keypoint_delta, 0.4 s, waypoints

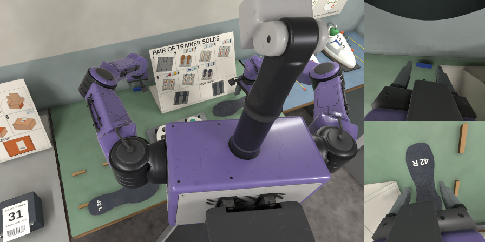R 350 934 870, 0 100 1, 45 1 -89, 76. L -172 908 927, -10 91 41, 96 -2 27, 61. Base. Camera 968, 4 79 61, 100 -5 0

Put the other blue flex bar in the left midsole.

R500500500 L502540507498500503498500502 B500500500
